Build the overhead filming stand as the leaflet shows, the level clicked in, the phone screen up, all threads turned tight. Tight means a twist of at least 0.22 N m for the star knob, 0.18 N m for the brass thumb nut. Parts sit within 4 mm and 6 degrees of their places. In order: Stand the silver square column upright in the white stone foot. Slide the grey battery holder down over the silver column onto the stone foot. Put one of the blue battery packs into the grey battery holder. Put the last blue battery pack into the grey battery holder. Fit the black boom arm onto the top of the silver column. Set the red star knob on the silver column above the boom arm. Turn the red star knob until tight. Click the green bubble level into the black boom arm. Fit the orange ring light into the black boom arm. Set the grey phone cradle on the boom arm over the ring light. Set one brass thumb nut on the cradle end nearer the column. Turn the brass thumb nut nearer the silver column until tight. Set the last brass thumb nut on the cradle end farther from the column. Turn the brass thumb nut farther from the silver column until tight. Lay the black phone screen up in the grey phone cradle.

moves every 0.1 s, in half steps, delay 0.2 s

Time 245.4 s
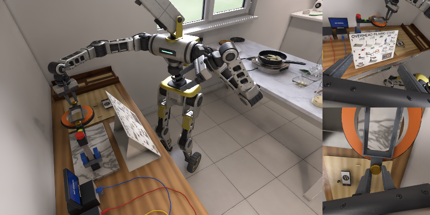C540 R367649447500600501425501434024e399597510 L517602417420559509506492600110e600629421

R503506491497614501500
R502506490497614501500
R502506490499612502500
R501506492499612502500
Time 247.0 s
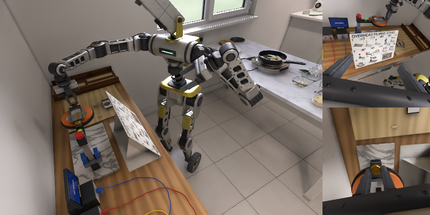C540 R368649445501600500585500552024e399598510 L517602416420559509506492600110e601629421

R497502503501570503500
hold
hold
hold
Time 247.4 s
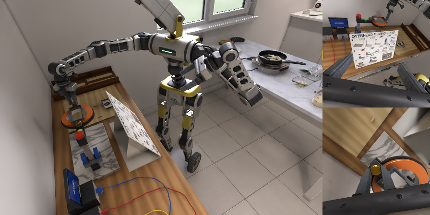C540 R367649445501600500599499487024e399597510 L517602416420559509506492600110e600629421

R499500502500500500510
R499498502500492500500
R499496502500454500500
R501496498499412502500
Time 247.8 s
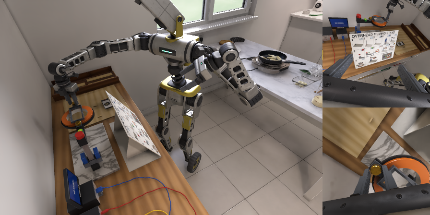C540 R367649445501600500598499482034e399597510 L517602416420559509506492600110e600629421

R501498498499390502500
R500500500500386500500
R500502500500386500500
R500502500500386500500
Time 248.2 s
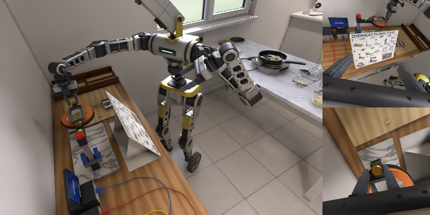C540 R367649445500600500594500534034e399597510 L517602416420559509506492600110e600629421

R500500500500386500500
R500500500500386500500
R500500500500386500500
R500500500500386500500
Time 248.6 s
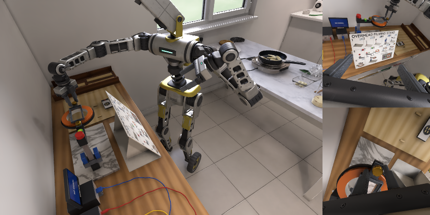C540 R367649445500600500528500596034e399597510 L517602416420559509506492600110e600629421

R500500500500386500500
R500500500500386500500
R500500500500386500500
R500500500500386500500
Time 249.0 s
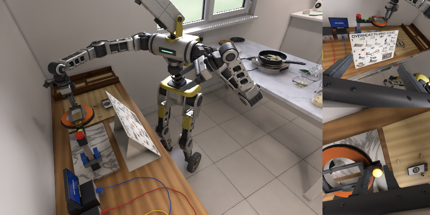C540 R367649445500600500448500585034e399597510 L517602416420559509506492600110e600629421

R500500500500386500500
R500500500500386500500
R500500500498386499500
R500500500498388499500
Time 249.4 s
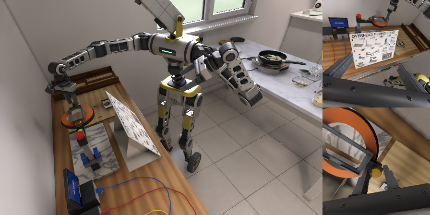C540 R367649445500600500402500518034e399597510 L517602416420559509506492600110e600629421

R498500499500388500500
R498500499500386500500
R500500500500386500500
R500500500500386500500
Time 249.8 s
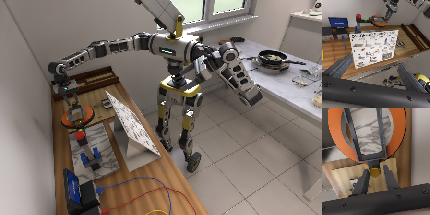C540 R367649445500600500420500440034e399597510 L517602416420559509506492600110e600629421

R500500500500386500500
R500500500500386500500
R503500499500386500500
R503500497500386500500
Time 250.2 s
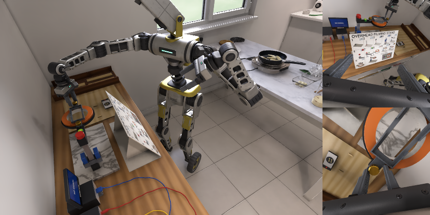C540 R367649445500600500490500400034e399597510 L517602416420559509506492600110e600629421

R503500497500386500500
R503500499500394500500
R503502499501430498500
hold
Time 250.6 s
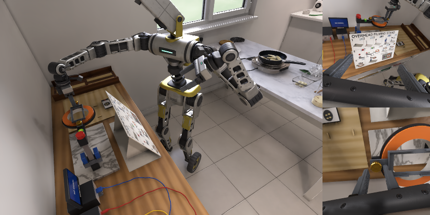C540 R367649445499600500559500419034e399597510 L517602416420559509506492600110e600629421

R505502504501494498466
hold
hold
hold
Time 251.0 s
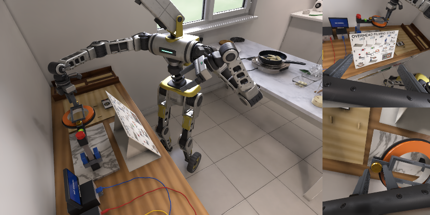C540 R367649445500600500581500441032e399597510 L517602416420559509506492600110e600629421

R499502502502526501500
R497502501502570501500
R499502502502602501500
R500502500502612501500
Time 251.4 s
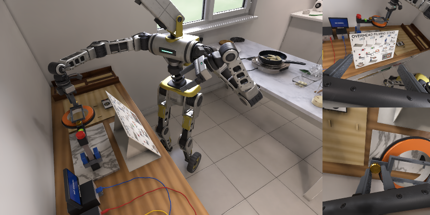C540 R367649445500600500572499431024e399598510 L517602416420559509506492600110e600629421

R503504499502612501500
R504504495500614500500
R505504493500614500500e503494499
R505506491500612500500
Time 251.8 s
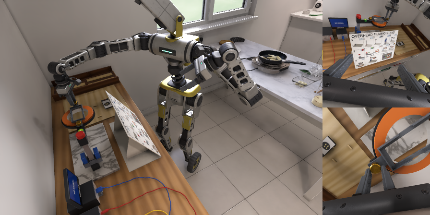C540 R367649446500600500499500400024e399598510 L517602417420559509506492600110e600629421

R506506489500612500500
R507506488497612501500
R507506486497612501500
R507506486496614500500
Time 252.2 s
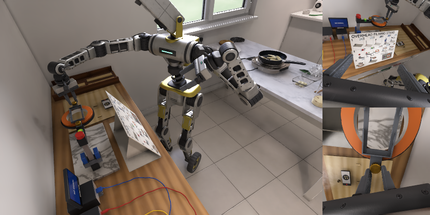C540 R366649447500600502425501434024e399597510 L517602417420559509506492600110e600629421

R506508485496614500500
R506508485497612501500
R505508487497612501500
R504508489497612501500
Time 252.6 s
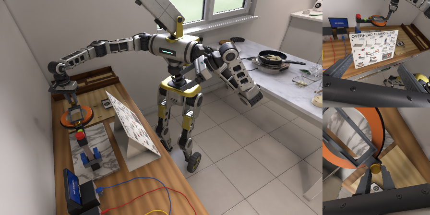C540 R367649447500600501401500511024e399597510 L517602417420559509506492600110e601629421

R502508490497612501500
R501508492500612500500
R498508493500614500500
R497508497499614502500
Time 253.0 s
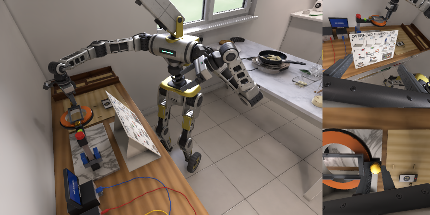C540 R368649446500600500441500580024e399597510 L517602416420559509506492600110e601629421

R496508499499614502500
R496508500499614502500
R493506502500616500500
R493504502500616500500
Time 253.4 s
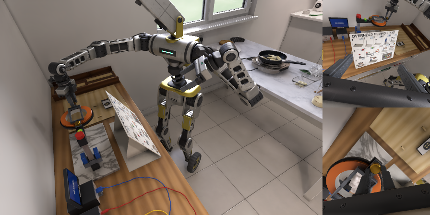C540 R368649445501600500519500598024e399597510 L517602416420559509506492600110e601629421

R492504504501614503500
R492502504501614503500
R493502506501614503500
R493502506501616503500
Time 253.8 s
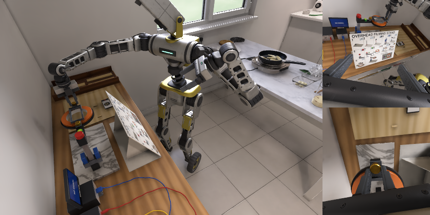C540 R368649444501600500585499552024e400598509 L517602416420559509506492600110e601629421

R495502507501590503500e498490506
R495502507501546503500e498490506
Re497498501
hold
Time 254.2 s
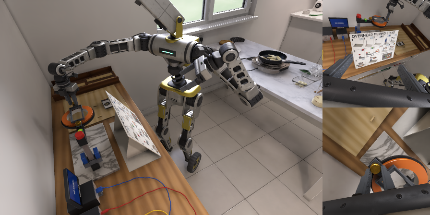C540 R368649445501600499599499484024e399597509 L517602416420559509506492600110e601629421

R498502506
hold
hold
R497498503502500501510
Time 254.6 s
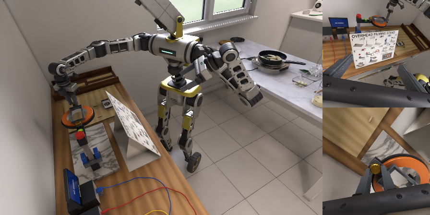C540 R368649445500600499598499482024e399597510 L517602416420559509506492600110e600629421

R497496503502492501500
R497496503502452501500
R500498500500410500500
R501500498500390500500
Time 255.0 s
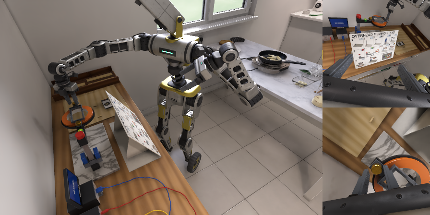C540 R367649445500600500599500487034e399597510 L517602416420559509506492600110e600629421

R500500500500386500500
R500500500500386500500
R500500500500386500500
R500500500500386500500
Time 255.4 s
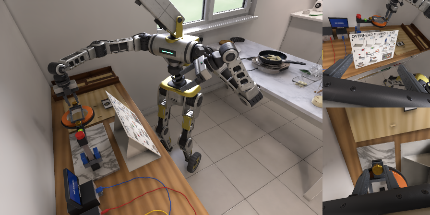C540 R367649445500600500585500553034e400597509 L517602416420559509506492600110e600629421

R500500500500386500500
R500500500499386502500
R500502500500386500500
R500500500500386500500
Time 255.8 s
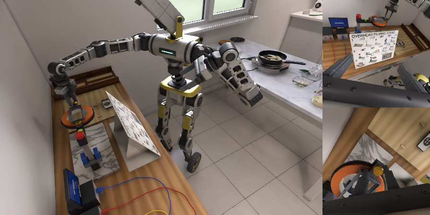C540 R367649445500600500507500600034e400597509 L517602416420559509506492600110e600629421

R500500500500386500500
R500500500498388499500
R500500500500388500500
R500500500500386500500
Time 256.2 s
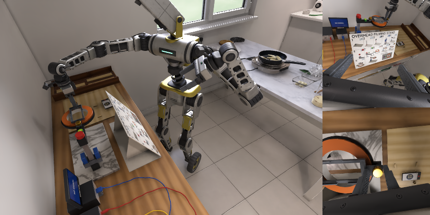C540 R367649445500600500439500579034e399597510 L517602416420559509506492600110e600629421

R500500500500386500500
R500500500500386500500
R500500500500386500500
R500500500500386500500
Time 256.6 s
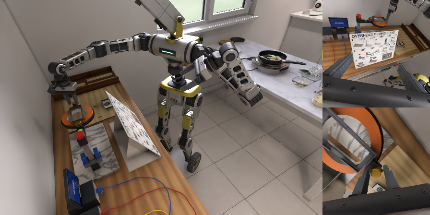C540 R367649445500600500400500498034e399597510 L517602416420559509506492600110e600629421

R500502500500386500500
R500502500500386500500
R500500500500386500500
R500500500500386500500
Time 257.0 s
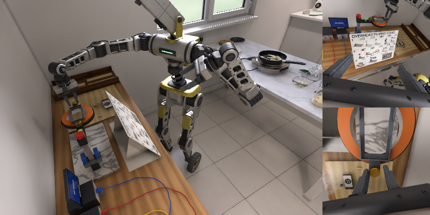C540 R367649445500600500434500425034e399597510 L517602416420559509506492600110e600629421

R498500499500386500500
R501500496501386498500
R503500497501386498500
R505502498500386500500
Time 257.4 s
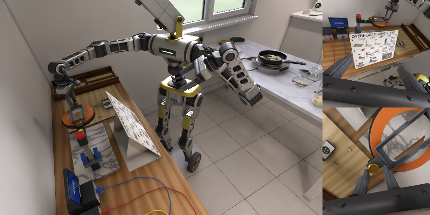C540 R367649445500600500511500401034e399597510 L516602416420559509506492600110e600629421

R504502500500392500500
R504500500500430500500
R504500500
R505500504501494498466
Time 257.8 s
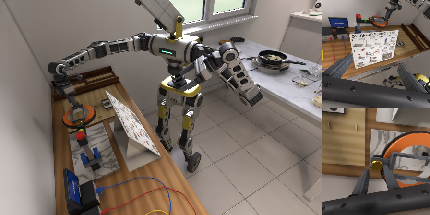C540 R367649445500600499577500437034e399598510 L516602416420559509506492600110e600629421

hold
hold
hold
R503500510503524499500
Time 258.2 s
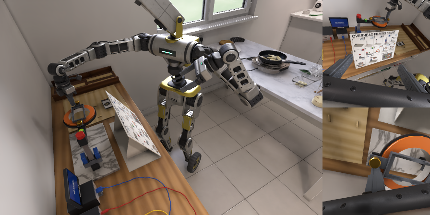C540 R367649443500600499581500441000e400598509 L517602416420559509506492600110e601629421

R504500508503564499500
R504500506503594499500
R507502505501606498500
R508502503501610498500
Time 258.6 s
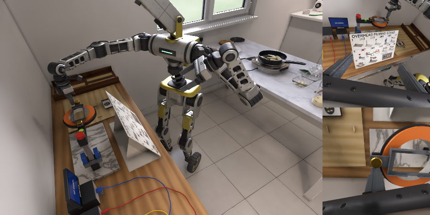C540 R366649445499600499560500420000e399598510 L516602416420559509506492600110e600629421

R508502501501608498500e500494496
R509504499501608496500
R510502497501608498500
R513504494499608497500
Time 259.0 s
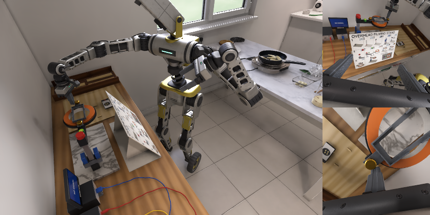C540 R366649446499600500487500401000e399597510 L516602416420559509506492600110e600629421

R514504492499608497500
R513504494499608497500
R508504501501608498500
R506504502501608498500
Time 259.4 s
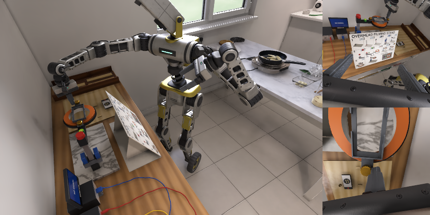C540 R366649445499600499421499439000e399597510 L517602416420559509506492600110e600629421

R508504501501610498500
R509504499501610498500
R510504495499608497500
R513504494499608497500
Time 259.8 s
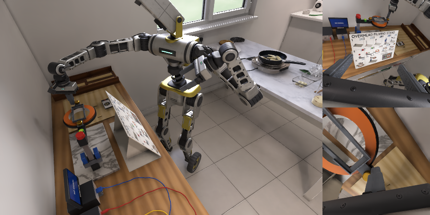C540 R366649446499600500401499513000e399597510 L516602416420559509506492600110e600629421

R514504492500608496500
R512504496501608496500
R508504501501608498500
R508502503501608498500
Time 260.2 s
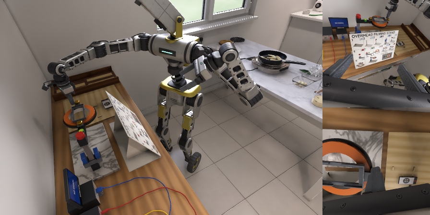C540 R366649445499600499431500572000e399597510 L516602416420559509506492600110e601629421

R508502501501608498500
R509502499501586498500
R510502497501544498500
hold
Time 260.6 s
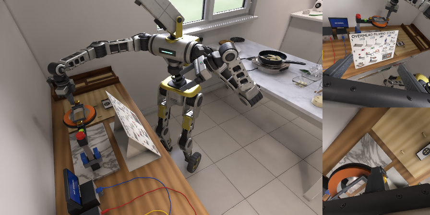C540 R366649446499600500510500600000e399597510 L516602416420559509506492600110e600629421

hold
R508500496
R503500499
R500498500
R497498503
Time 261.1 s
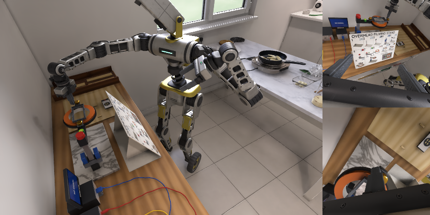C540 R366649446499600500520500598000e399597510 L516602416420559509506492600110e600629421

R494498504
R493496506
R492496504
R492498504500502500540
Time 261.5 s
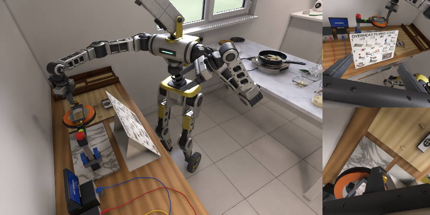C540 R365649446500600500520500598000e400597509 L517602416420559509506492600110e601629421

R495500502500500500540
R499500502500500500540
R500500500500500500540
R500500500500500500540
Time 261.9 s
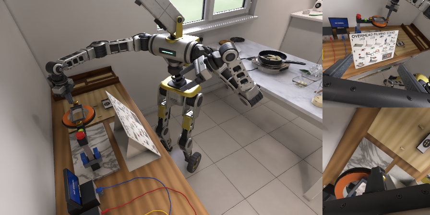C540 R363649447500600500520500598000e400597509 L517602416420559509506492600110e601629421

R500500500500500500540
R500500500500500500525
R500500500
hold
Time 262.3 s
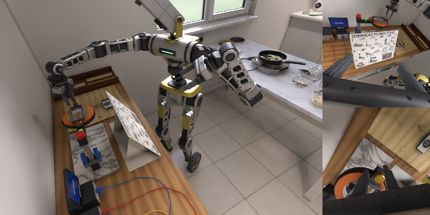C540 R363649447500600500520500598040e400597509 L517602416420559509506492600110e601629421

hold
R513500499
R524500498
R523500500
R519502501
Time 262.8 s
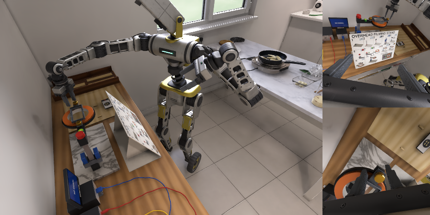C540 R364649447500600500520500598044e399597510 L517602416420559509506492600110e600629421

R513502499
R509500499
hold
hold
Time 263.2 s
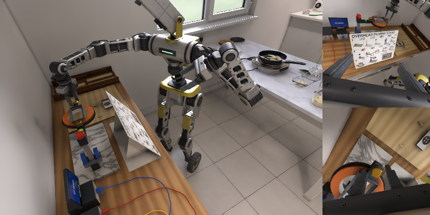C540 R368649447500600500520500598044e398597512 L517602416420559509506492600110e600629421

R500500500500500500460
R500500500500500500460
R500500500500500500462
hold
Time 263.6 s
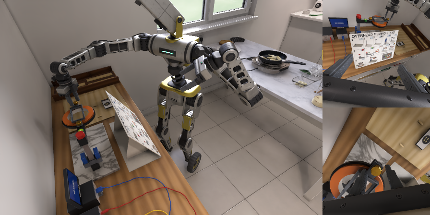C540 R369649447500600500520500598044e398597512 L517602416420559509506492600110e600629421

hold
R496502499
R493502495
R489502494
R489502494500506500500
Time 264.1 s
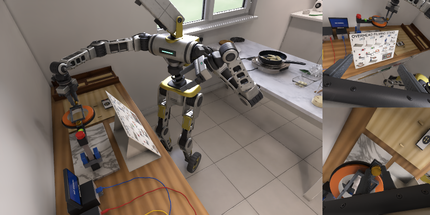C540 R369649446500600500520500598024e398597512 L517602416420559509506492600110e600629421

R493502495499528502500
R494502498499552502500
R496504499497564501500
R496504499497566501500
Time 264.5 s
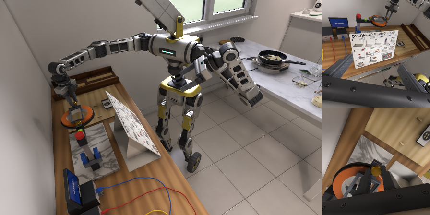C540 R368649446500600501528499596024e399597510 L517602416420559509506492600110e601629421

R496504499497556501500
R496502499500544500500
R496502499500526500500
hold
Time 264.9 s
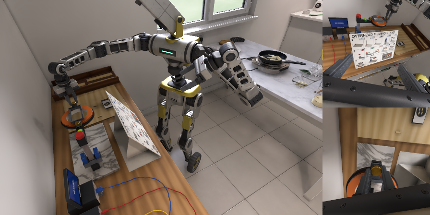C540 R367649446500600500569499572024e399598510 L517602416420559509506492600110e601629421

hold
R498504499499528502500e499494504
R498504499499550502500
R498502499499538502500
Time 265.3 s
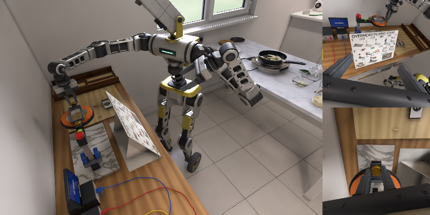C540 R367649446501600501575499566024e399597509 L517602416420559509506492600110e600629421

R496502499499516502500
hold
hold
R496502499499534502500
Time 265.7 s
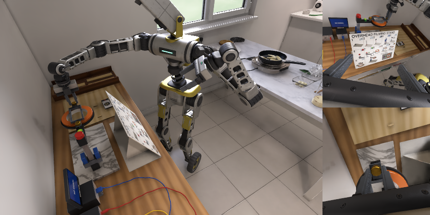C540 R367649446501600501588499547024e399597510 L517602416420559509506492600110e600629421

R496502499499570502500
R496502499499586502500
R498502499499580502500
R498504499499552502500
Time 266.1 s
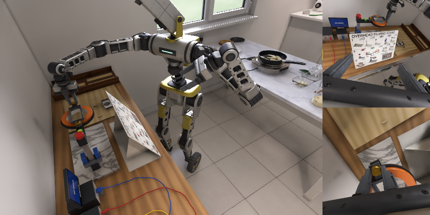C540 R367649446501600501599499517024e400597509 L517602416420559509506492600110e600629421

hold
R496502499
hold
hold
